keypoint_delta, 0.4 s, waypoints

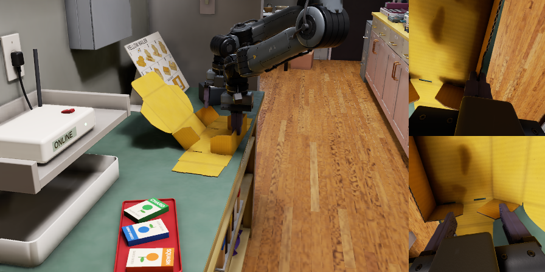R 52 456 1487, -6 100 1, -98 -6 21, 76. L 104 487 1318, 1 100 0, 97 -1 -24, 4. Base. Camera 1350, 0 36 93, 100 0 0

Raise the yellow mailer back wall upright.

R512524502509495497518506495 L500506499494500502503499499 B500500500
